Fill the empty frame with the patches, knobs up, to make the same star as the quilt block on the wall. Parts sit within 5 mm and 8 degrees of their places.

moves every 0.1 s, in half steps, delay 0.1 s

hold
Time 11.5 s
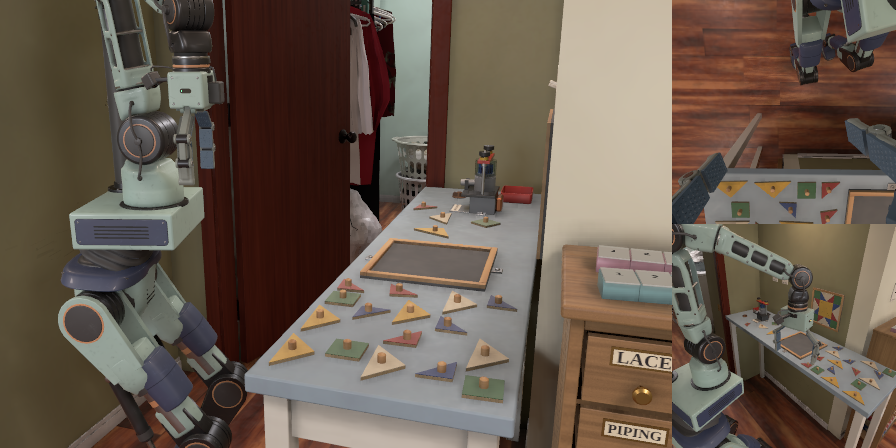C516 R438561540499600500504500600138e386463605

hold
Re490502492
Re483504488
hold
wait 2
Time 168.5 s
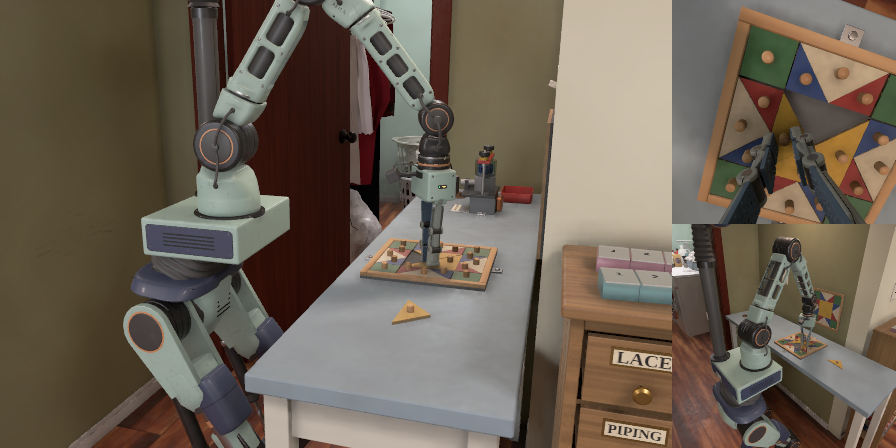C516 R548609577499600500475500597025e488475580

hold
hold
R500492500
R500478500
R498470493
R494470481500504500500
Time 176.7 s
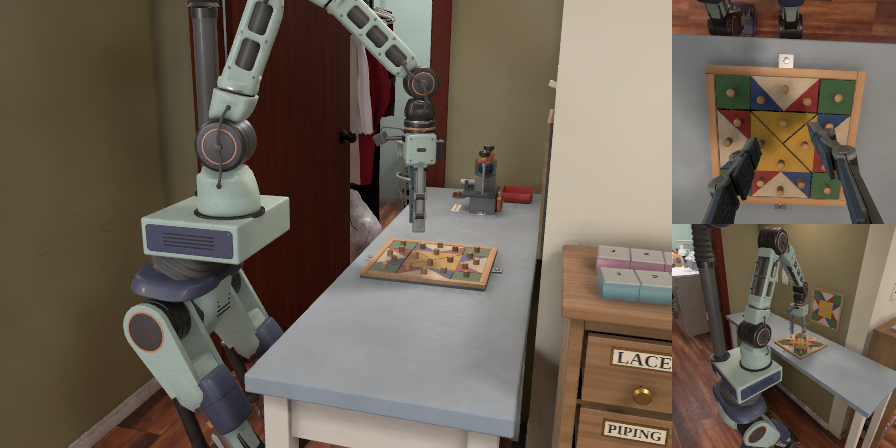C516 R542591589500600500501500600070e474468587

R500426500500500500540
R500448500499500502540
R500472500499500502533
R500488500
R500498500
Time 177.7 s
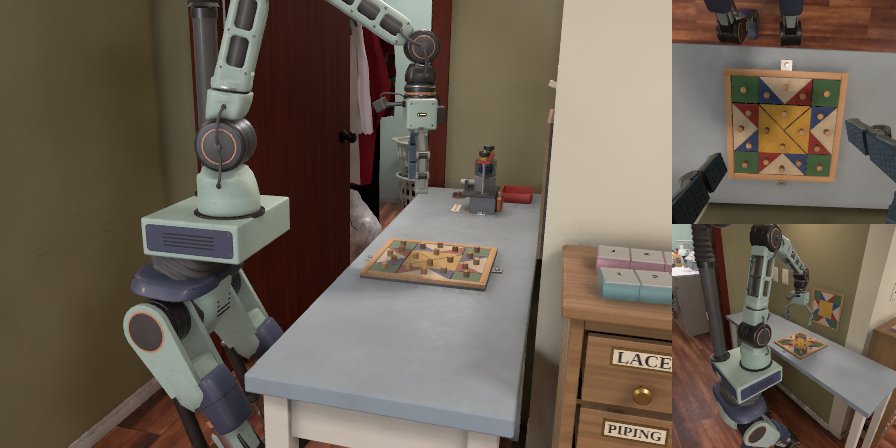C516 R542576588499600499501501600138e464465588

hold
hold
hold
hold
hold
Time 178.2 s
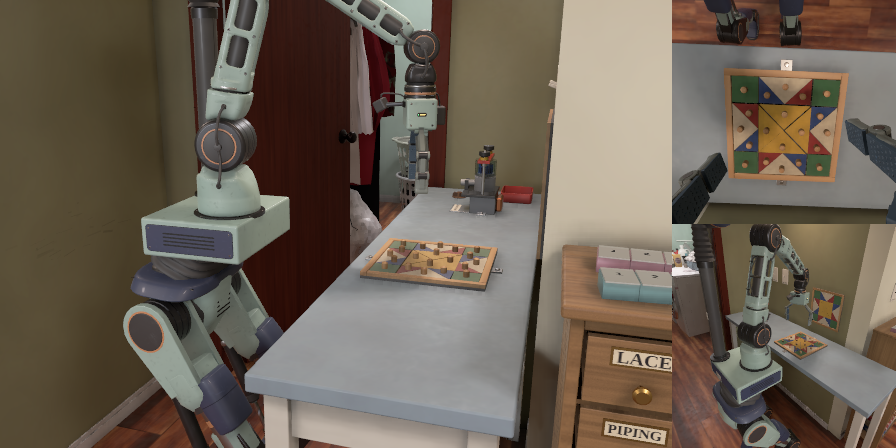C516 R542576588499600499501501600138e464465588

done
